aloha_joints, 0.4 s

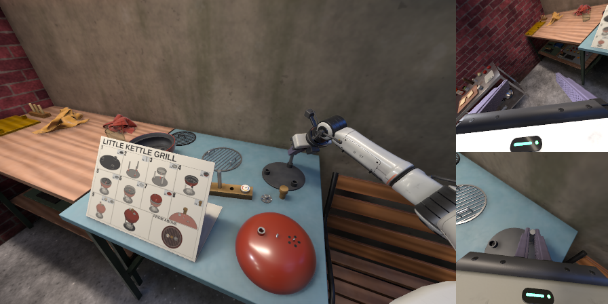R joints 33 61 -21 77 -128 60 18, 606 -587 87, 62 -19 -76, -30 -95 0, 13. L joints 155 -6 55 130 -106 -97 37, 187 528 435, 80 33 -50, 15 -92 -37, 128. Torso joints 379. Base. Head -27 34. Camera 148 -39 527, 74 -38 -56, -45 -89 0
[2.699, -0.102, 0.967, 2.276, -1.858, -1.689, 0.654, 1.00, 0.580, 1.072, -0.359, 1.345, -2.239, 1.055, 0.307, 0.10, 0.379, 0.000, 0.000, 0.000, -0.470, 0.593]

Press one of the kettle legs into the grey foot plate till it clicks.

[2.699, -0.101, 0.968, 2.278, -1.857, -1.687, 0.651, 1.00, 0.551, 1.045, -0.371, 1.301, -2.248, 0.995, 0.296, 0.00, 0.378, 0.000, 0.000, 0.000, -0.469, 0.593]
